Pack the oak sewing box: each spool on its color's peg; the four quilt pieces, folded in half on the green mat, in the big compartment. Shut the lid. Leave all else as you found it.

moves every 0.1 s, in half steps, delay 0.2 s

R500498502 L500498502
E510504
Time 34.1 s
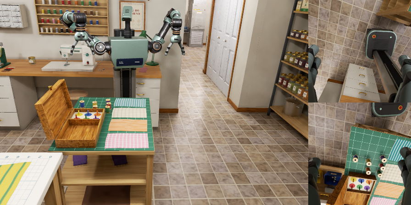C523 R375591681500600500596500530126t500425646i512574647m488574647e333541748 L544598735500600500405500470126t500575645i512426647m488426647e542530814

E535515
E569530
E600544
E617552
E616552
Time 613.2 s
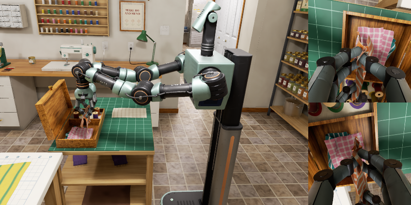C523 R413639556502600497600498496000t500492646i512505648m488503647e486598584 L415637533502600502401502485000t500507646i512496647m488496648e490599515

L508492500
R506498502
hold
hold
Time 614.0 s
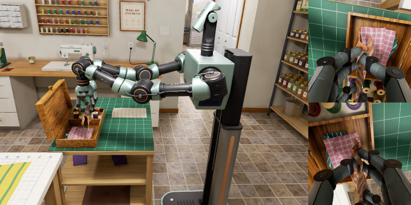C523 R415636556504600498600496496000t500492646i512505648m488503647e486597583 L417634533504600502401504485000t500507646i512496647m488496648e490597516

B455500500
B460500500
B474500500
hold
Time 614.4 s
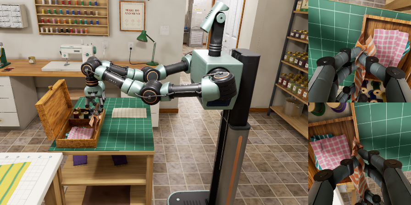C523 R429636557504600497600496496000t500492646i512505648m488503647e500598584 L431634534504600502401504485000t500507646i512496647m488496648e504598517

hold
hold
hold
hold
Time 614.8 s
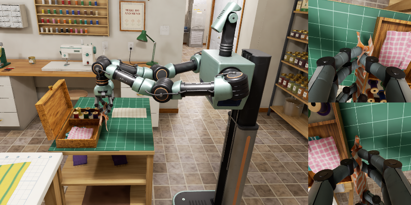C523 R436636558503600498600497496000t500492646i512505648m488503647e507596585 L438634534503600502401504485000t500507646i512496647m488496648e511596517

hold
hold
hold
hold
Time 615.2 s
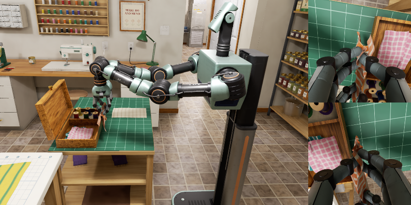C523 R436636557503600497600497496000t500492646i512505648m488503647e507598585 L437634534503600502401503485000t500507646i512496647m488496648e510598517

hold
hold
R508500500 L508500500
R506508500 L506508500
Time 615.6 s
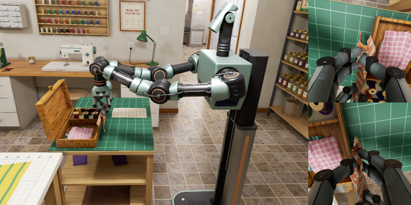C523 R435636557504600498600496496000t500492646i512505648m488503647e507597585 L437634534504600502401504485000t500507646i512496647m488496648e511597517

R504516500 L504518500
R502524502 L502524498
R504528502 L504528498
R504530502 L504530500
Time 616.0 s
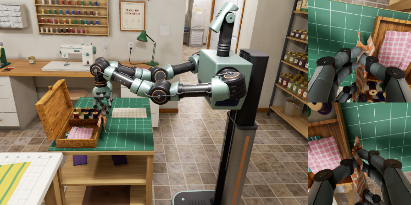C523 R435638557503600497600496496000t500492646i512505648m488503647e507598585 L437636534503600502401504485000t500507646i512496647m488496648e511598517

R504532500 L504532500
R504530500 L504530500
R506526500 L506528500
R506522500 L506520500
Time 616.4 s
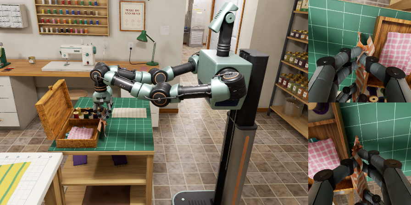C523 R435645557504600498600496496000t500492646i512505648m488503647e507601585 L437643534504600502401504485000t500507646i512496647m488496648e512601517

R504514500 L504514500
R504508500 L504508498
R504502502 L504504498
hold
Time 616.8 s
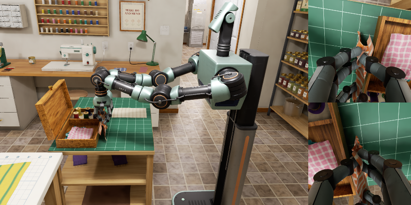C523 R435650557504600498600496496000t500492646i512505648m488503647e508604585 L437648535504600502401504485000t500507646i512496647m488496648e512604517

hold
hold
B501500500
B509500500
R504498500 B522500500
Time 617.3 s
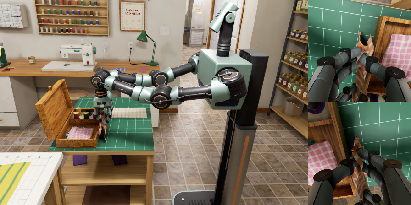C523 R435651557503600498600496496000t500492646i512505648m488503647e508604585 L437649534504600502401504485000t500507646i512496647m488496648e512604517

B534500500
B540500500
B539500500
B529500500
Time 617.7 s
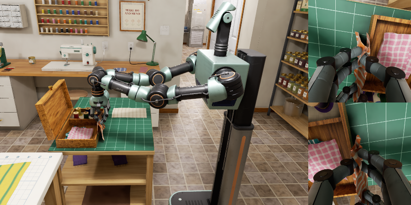C523 R429650557503600497600497496000t500492646i512505648m488503647e500603585 L431648534503600502401503485000t500507646i512496647m488496648e505604516

B514500500
hold
hold
hold
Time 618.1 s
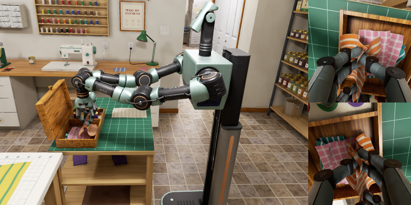C523 R413652556504600498600496496000t500492646i512505648m488503647e488604584 L415650533504600502401505485000t500507646i512496647m488496648e492605516

L498502498
hold
hold
hold
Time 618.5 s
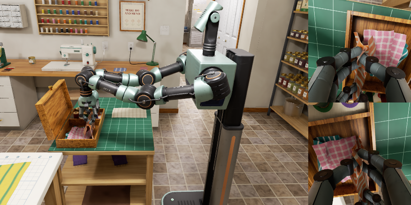C523 R416650556503600497600497496000t500492646i512505648m488503647e489604584 L418648533503600502401503485000t500507646i512496647m488496648e493604516

hold
hold
hold
hold
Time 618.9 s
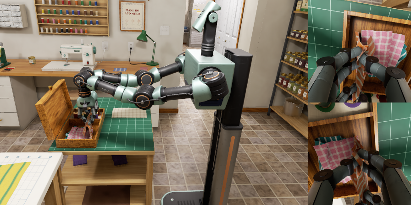C523 R415651556503600498600496496000t500492646i512505648m488503647e488604584 L417649533504600502401504485000t500507646i512496647m488496648e493604516

hold
hold
hold
hold
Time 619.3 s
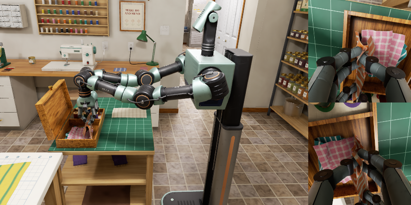C523 R415651556504600498600496496000t500492646i512505648m488503647e488604584 L417649533504600502401504485000t500507646i512496647m488496648e493604516

hold
R508500502500500498500 L508500500500500498500
R512500503500500496500 L512500501500500496500
R518504503500500492500 L518502501500500494500
R520508503501500490500 L520508501501500490500
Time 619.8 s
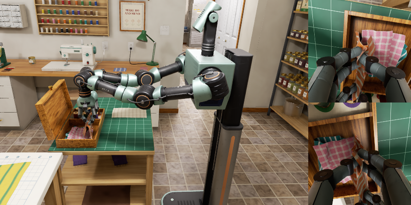C523 R416651556504600498600496496000t500492646i512505648m488503647e488604584 L418649533504600502401504485000t500507646i512496647m488496648e493604516

R516514503 L516514501
R510518503498500498500 L508516500502500498500
R506516500 L506516500
R504510500498500502500 L504508498502500502500
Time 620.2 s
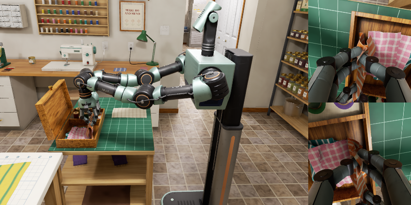C523 R418653557509600498599490496000t500492646i512505648m488503647e488604584 L420651533509600502402510485000t500507646i512496647m488496648e492604516

R502502500 L500502500
R500500500500500504500 L498500500500500504500
R492496500500500506500 L494498498500500506500
R488498499498500508500 L490498497502500508500
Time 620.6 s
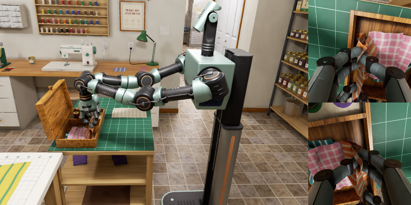C523 R418656557509600497599491496000t500492646i512505648m488503647e489606585 L420653534509600503401509485000t500507646i512496647m488496648e493606515

R484498501497500510500 L484498497501500510500
R484500501497500512500 L482500499501500512500
R482500499497500512500 L482500499501500512500
R482500499497500512500 L482500497501500512500
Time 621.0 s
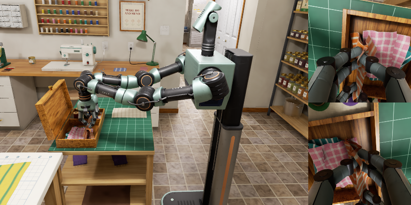C523 R415656556504600495600496496000t500492646i512505648m488503647e488605585 L417654533503600504401504485000t500507646i512496647m488496648e493606515

R482500501497500512500 L482502497501500512500
R480502501497500514500 L482504497503500512500
R482504499497500514500 L482504499503500512500
R482504499497500512500 L480504497501500514500
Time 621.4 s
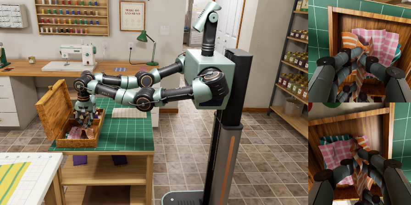C523 R410656556495600493600504496000t500492646i512505648m488503647e489606585 L412654533495600505401496485000t500507646i512496647m488496648e493607515

R482504499497500512500 L482506497501500514500
R482504501497500512500 L482506497501500512500
R484508499495500512500 L484508497501500512500
R484506499495500512500 L482508497501500512500
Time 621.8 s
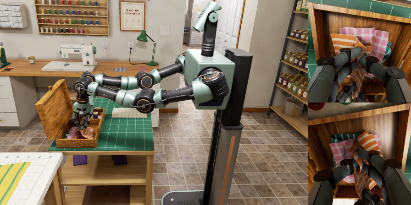C523 R405658556487599492599513496000t500492646i512505648m488503647e489607585 L407656532485599506402487485000t500507646i512496647m488496648e494609514

R484506499497500512500 L484510499501500512500
R484506501497500512500 L484506499501502512500
R486508501497500512500 L484510499501502512500
R486508499497500512500 L484510497501500512500
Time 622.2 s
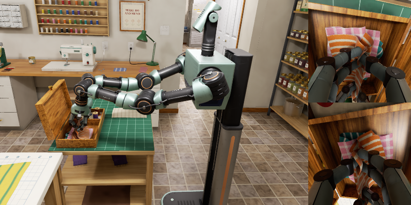C523 R401659555479597489598521496000t500492646i512505648m488503647e489609586 L402658532477597507403479485000t500507646i512495647m488496648e494610514

R486508499497498512500 L484512497501500510500
R486508499497498512500 L484510497501500510500
R486508499499500510500 L484508499501500512500
R486510499499500510500 L486512499501500512500
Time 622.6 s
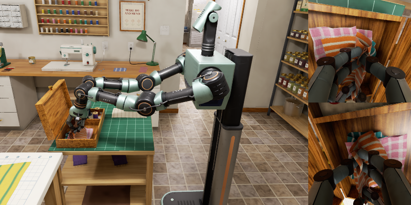C523 R396662555471595487596529495000t500492646i512505648m488503647e490611587 L398661532470595508405471486000t500507646i512495647m488496648e494612513

R488508499497500510500 L486512497501502510500
R488510499497500510500 L484510497501502510500
R488506499499500510500 L486508499499500510500
R490504499500500508500 L490508499500500508500
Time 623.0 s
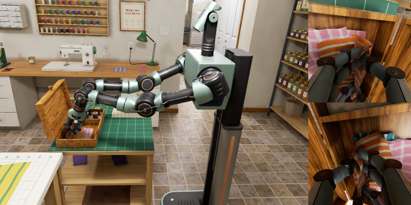C523 R392664555464592486593536495000t500492646i512505648m488503647e490612587 L394663531463592509408464486000t500507646i512495647m488496648e495612512

R496504500 L494504500
R500500502500500504500 L498502498
R502498502 L502500498500500502500
hold
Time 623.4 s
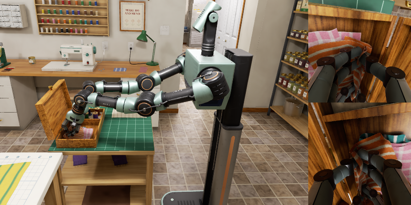C523 R389666554460590485591540495000t500492646i512505648m488503647e490611587 L390666531458590510410459486000t500507646i512495647m488496648e494611512

R504496500
hold
hold
R506494500 L504494500
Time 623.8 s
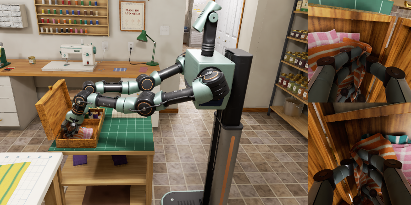C523 R389666554458590485591541495000t500492646i512505648m488503647e490611587 L390666531457590509410459486000t500507646i512495647m488496648e494611512

R504490500 L504488500500500502500
R502482500500500504500 L504480500500500504500
R500474502500500506500 L502474500500500504500
R500470502500500506500 L500468500500500506500
